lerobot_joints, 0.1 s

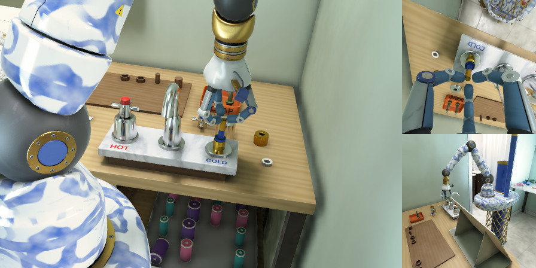R joints 47 24 23 116 -13 36 -96, 444 -194 970, 10 -3 -99, 18 98 -1, 16, tips 0 -17 132, 14 7 132, -14 8 132. Torso joints 582. Base. Camera -282 -191 1372, 85 4 -52, 11 -99 10
{"j1.pos": 46.7, "j2.pos": 24.1, "j3.pos": 22.7, "j4.pos": 116.1, "j5.pos": -13.4, "j6.pos": 36.0, "j7.pos": -95.5, "grip.pos": 11, "thumb_x.pos": 0.0, "thumb_y.pos": -16.6, "thumb_z.pos": 132.2, "index_x.pos": 13.9, "index_y.pos": 6.9, "index_z.pos": 131.5, "middle_x.pos": -14.3, "middle_y.pos": 7.6, "middle_z.pos": 132.0, "t1.pos": 582.2, "forward.pos": 0.0, "left.pos": 0.0, "turn_left.pos": 0.0}

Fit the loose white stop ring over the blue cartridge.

{"j1.pos": 48.0, "j2.pos": 23.2, "j3.pos": 23.5, "j4.pos": 113.5, "j5.pos": -12.4, "j6.pos": 39.8, "j7.pos": -98.0, "grip.pos": 25, "thumb_x.pos": 0.0, "thumb_y.pos": -25.8, "thumb_z.pos": 132.2, "index_x.pos": 22.1, "index_y.pos": 11.9, "index_z.pos": 132.6, "middle_x.pos": -22.1, "middle_y.pos": 12.3, "middle_z.pos": 132.2, "t1.pos": 582.1, "forward.pos": 0.0, "left.pos": 0.1, "turn_left.pos": 0.0}
